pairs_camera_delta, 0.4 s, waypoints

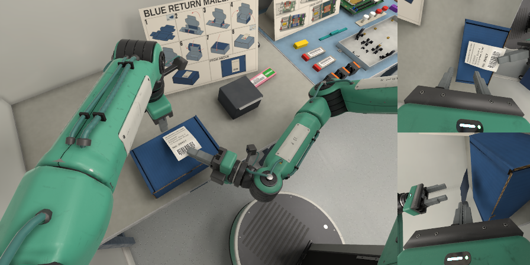R -18 56 594, -88 -36 30, 6 55 84, 0. L -108 -36 571, -1 45 89, 54 75 -37, 50. Base. Camera 690, 2 -45 -89

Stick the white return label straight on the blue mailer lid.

R: position x=-19 y=+13 z=-6 rotation rx=-0.1 ry=-0.1 rz=-0.3 grip=+1 | L: position x=+0 y=+0 z=+0 | base forward=+0 left=-1 turn_left=+0.0
